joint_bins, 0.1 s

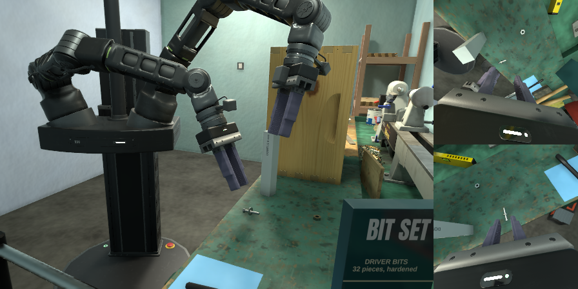R joints -38 86 41 56 103 -49 41, 450 424 73, 32 39 -87, 77 -63 0, 26. L joints 44 17 3 82 2 70 59, 453 513 203, 18 -26 -95, 97 23 12, 44. Torso joints 542. Camera 1087 350 335, -97 3 -25, 3 100 2

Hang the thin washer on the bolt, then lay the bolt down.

129 124 129 133 128 127 130 102 128 128 128 128 128 128 128 102 128
